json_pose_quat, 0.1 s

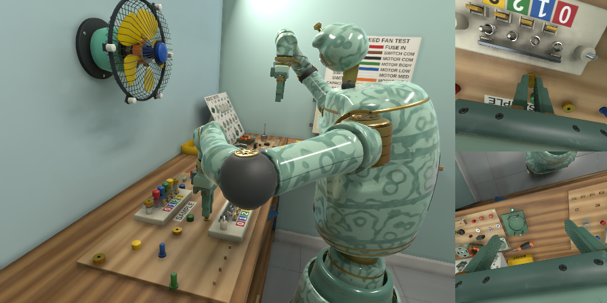R 333 -250 322, 0 0 -100, 0 100 0, 110. L 461 224 39, 1 0 -100, 0 100 0, 11. Base. Camera 250 873 426, 23 -93 -30, -96 -26 6
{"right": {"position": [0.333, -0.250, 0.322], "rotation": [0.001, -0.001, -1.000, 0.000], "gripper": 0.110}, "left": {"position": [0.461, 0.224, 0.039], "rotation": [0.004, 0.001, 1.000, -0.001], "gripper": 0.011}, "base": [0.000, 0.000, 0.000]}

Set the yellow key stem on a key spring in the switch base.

{"left": {"position": [0.461, 0.224, 0.044], "rotation": [0.005, 0.001, 1.000, -0.001], "gripper": 0.000}}
